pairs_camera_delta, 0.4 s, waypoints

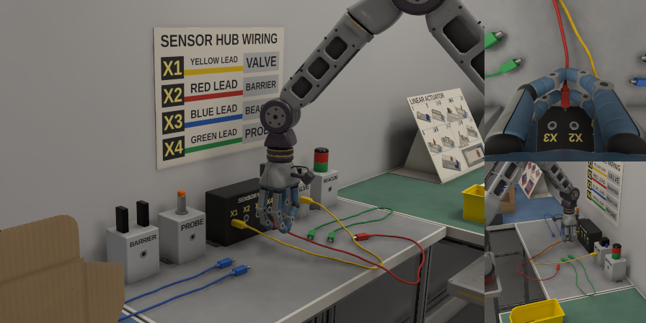R 84 143 1302, 0 98 22, -66 17 -73, 0, tips 19 -3 147, 18 6 148, -18 12 146, -18 -13 146. Camera 513, 1 -97 -24

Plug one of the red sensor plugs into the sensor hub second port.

position x=-21 y=-7 z=-6 rotation rx=-0.5 ry=+2.6 rz=-0.1 thumb thumb_x=+0 thumb_y=+25 thumb_z=-16 index index_x=+0 index_y=-37 index_z=-26 middle middle_x=+0 middle_y=-35 middle_z=-22 ring ring_x=+0 ring_y=+35 ring_z=-20
